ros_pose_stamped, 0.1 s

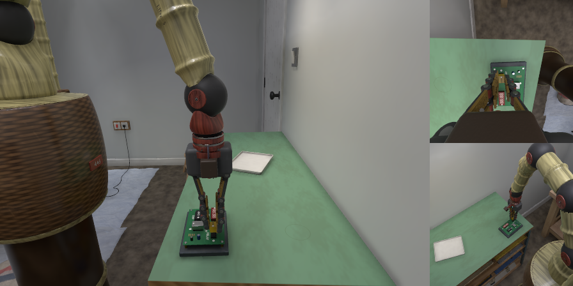R 547 -145 73, 0 1 -100, -100 -8 0, 14. Base. Camera 606 -608 405, -10 95 -31, 100 9 -4
pose: {position: {x: 0.5470, y: -0.1453, z: 0.0726}, orientation: {x: -0.736, y: 0.676, z: 0.002, w: 0.003}}
gripper: {position: 0.0138}
base: {forward: 0.0000, left: 0.0000, turn_left: 0.000}

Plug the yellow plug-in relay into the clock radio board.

pose: {position: {x: 0.5470, y: -0.1439, z: 0.0700}, orientation: {x: -0.738, y: 0.675, z: 0.000, w: 0.002}}
gripper: {position: 0.0000}
base: {forward: 0.0002, left: 0.0000, turn_left: 0.000}
